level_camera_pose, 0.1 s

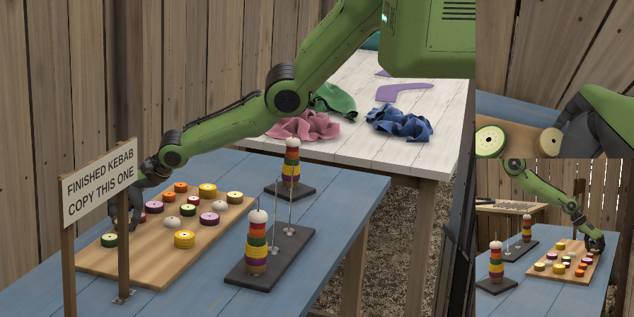R -233 770 1636, -13 98 -16, -79 0 62, 24, tips 15 19 124, 15 74 126, 6 44 74, -10 40 66. Base. Camera 802, 1 35 94, 100 -3 0
R442692659487598484421500562024t500500500i500500500m500500500r500500500 B500500500

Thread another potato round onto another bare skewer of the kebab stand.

R442692659487598484421500562008t500506499i501492499m500500498r500501498
